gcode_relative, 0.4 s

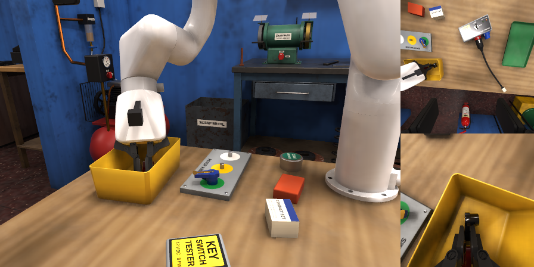R 485 -247 41, -17 42 -89, 93 37 0, 9. L 463 -17 339, 0 0 -100, 0 100 0, 89. Camera 227 232 290, 26 -91 -33, -96 -26 -3

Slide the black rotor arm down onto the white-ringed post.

T1 G91 G1 X0.3 Y-0.8 Z1.9 A0.0 B0.0 C0.0 S0.0
